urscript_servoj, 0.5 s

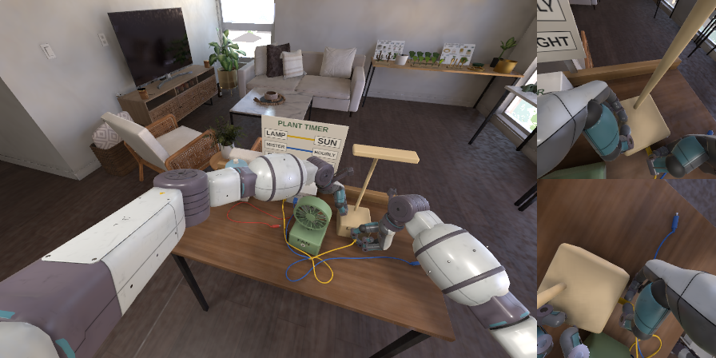R joints 26 42 -22 97 59 -92 129, 598 -285 37, 16 77 -62, -23 -58 -78, 0, tips 25 44 132, 28 68 135, 9 56 78. L joints 76 6 -90 63 81 -49 54, 692 -264 84, -48 -41 -77, -87 27 40, 0, tips 24 -43 133, 27 -72 136, 8 -54 93. Torso joints 562. Base. Camera 116 9 750, 75 5 -66, 7 -100 0
servoj([0.4498, 0.7258, -0.3832, 1.6945, 1.0323, -1.6096, 2.2482]) # right
rq_move(255) # right
set_thumb([0.025, 0.044, 0.132]) # right
set_index([0.028, 0.068, 0.135]) # right
set_middle([0.009, 0.056, 0.078]) # right
servoj([1.3283, 0.1082, -1.5711, 1.1074, 1.4146, -0.8514, 0.9481]) # left
rq_move(255) # left
set_thumb([0.024, -0.043, 0.133]) # left
set_index([0.027, -0.072, 0.136]) # left
set_middle([0.008, -0.054, 0.093]) # left
set_torso([0.562])
set_base([0.000, 0.000, 0.0000])

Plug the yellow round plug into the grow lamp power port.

servoj([0.4687, 0.7185, -0.3867, 1.6716, 1.0317, -1.6089, 2.2347]) # right
set_thumb([0.030, 0.062, 0.123]) # right
set_index([0.031, 0.052, 0.125]) # right
servoj([1.3147, 0.0793, -1.5650, 1.0486, 1.4601, -0.8814, 0.8962]) # left
rq_move(241) # left
set_index([0.023, -0.087, 0.141]) # left
set_torso([0.560])
set_base([0.000, 0.000, 0.0002])
